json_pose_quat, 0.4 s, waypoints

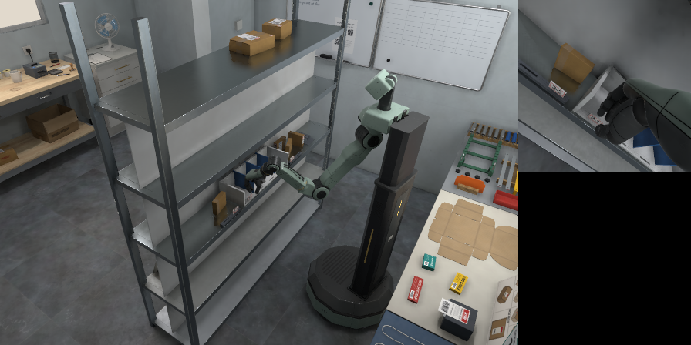R 484 461 97, 2 -6 -100, 97 23 1, 17, tips 19 38 149, 31 74 150, 8 74 150, -14 48 80. Base. Camera -730 1636 1440, 57 -57 -58, -70 -71 1
{"arm": {"position": [0.484, 0.461, 0.097], "rotation": [0.029, 0.619, 0.784, -0.017], "gripper": 0.017, "thumb": [0.019, 0.038, 0.149], "index": [0.031, 0.074, 0.150], "middle": [0.008, 0.074, 0.150], "ring": [-0.014, 0.048, 0.080]}, "base": [0.000, 0.000, 0.000]}

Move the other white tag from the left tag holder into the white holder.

{"arm": {"position": [0.460, 0.529, 0.130], "rotation": [0.032, 0.628, 0.777, -0.022], "thumb": [0.020, 0.038, 0.149], "index": [0.031, 0.074, 0.149], "ring": [-0.014, 0.048, 0.079]}}
